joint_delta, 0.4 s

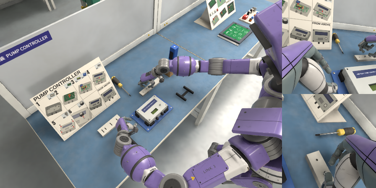R joints 72 12 -52 53 41 -52 5, 644 -55 30, -3 -1 -100, 90 43 -4, 9, tips 17 30 106, 18 64 108, 6 43 74, -10 40 66. L joints 67 59 -65 76 129 -38 -15, 540 237 106, -12 -70 -70, -99 17 0, 13, tips 15 -27 124, 15 -67 125, 6 -43 74, -10 -40 66. Torso joints 476. Base. Camera 214 596 1006, 35 -48 -80, -82 -57 -2

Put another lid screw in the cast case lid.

R496491500474501520488501t500500500i500500500m500500500r500500500 L500500500500500500500501t500501501i500500500m500500500r500500500 B500500500
